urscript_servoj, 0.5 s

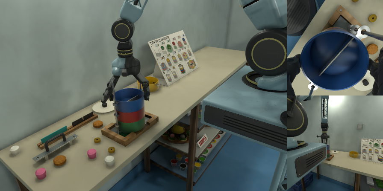R joints 5 28 26 126 -23 30 1, 545 154 163, -1 1 -100, 79 61 0, 126, tips 0 -76 176, 30 102 174, 0 73 178, -30 106 172. Torso joints 557. Base. Camera -72 759 592, 59 -67 -45, -76 -64 -4
servoj([0.0888, 0.4941, 0.4551, 2.2043, -0.3988, 0.5252, 0.0143])
rq_move(45)
set_thumb([0.000, -0.076, 0.176])
set_index([0.030, 0.102, 0.174])
set_middle([0.000, 0.073, 0.178])
set_ring([-0.030, 0.106, 0.172])
set_torso([0.557])
set_base([0.000, 0.000, 0.0000])

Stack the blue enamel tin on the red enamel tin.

servoj([0.0886, 0.4945, 0.4551, 2.2037, -0.3986, 0.5262, 0.0143])
rq_move(35)
set_thumb([0.000, -0.080, 0.177])
set_index([0.030, 0.101, 0.175])
set_middle([0.000, 0.077, 0.179])
set_ring([-0.030, 0.105, 0.172])
set_base([0.000, 0.000, 0.0001])
